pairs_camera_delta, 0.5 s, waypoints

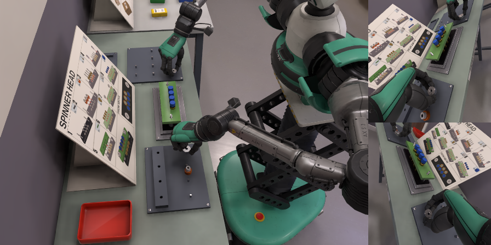R -40 -197 1237, -1 67 74, -68 54 -50, 18, tips 15 30 124, 24 62 125, 6 63 125, -10 43 56, -22 42 51. L 9 77 970, -4 68 73, 83 43 -36, 18, tips 15 -31 124, 24 -63 125, 6 -63 125, -10 -42 56, -22 -42 51. Base. Camera 808, 2 -67 -74

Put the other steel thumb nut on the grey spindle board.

R: position x=+0 y=+1 z=+1 rotation rx=+0.1 ry=-0.1 rz=+0.0 grip=-14 thumb thumb_x=+2 thumb_y=+13 thumb_z=-3 index index_x=-1 index_y=-8 index_z=-2 middle middle_x=+0 middle_y=-7 middle_z=-2 ring ring_x=+0 ring_y=+0 ring_z=+0 little little_x=+1 little_y=-1 little_z=+0 | L: position x=+0 y=+9 z=+10 rotation rx=+0.0 ry=-0.1 rz=-0.1 grip=-15 thumb thumb_x=+2 thumb_y=-14 thumb_z=-5 index index_x=-1 index_y=+5 index_z=-1 middle middle_x=+0 middle_y=+7 middle_z=-3 ring ring_x=+0 ring_y=+0 ring_z=+0 little little_x=+0 little_y=+0 little_z=+0 | base forward=+0 left=+0 turn_left=+0.0
